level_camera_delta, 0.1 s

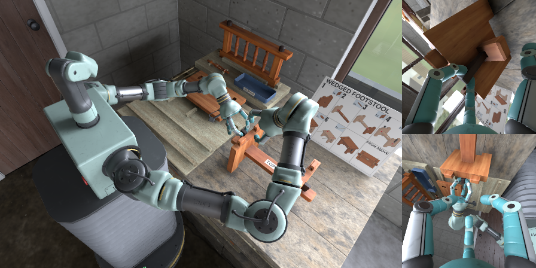R 218 642 550, -17 85 50, -94 0 -33, 50, tips 0 -33 146, 28 17 147, -29 17 146. L 199 817 670, 52 64 -57, -39 76 51, 70, tips 0 101 136, 13 -5 143, -14 -4 143. Base. Camera 1790, 2 78 63, 100 -2 0

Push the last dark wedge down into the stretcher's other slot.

R501501500500500500499t500500500i500500500m500500500 L500506500500500501485t500501500i485504492m516504492 B500500500
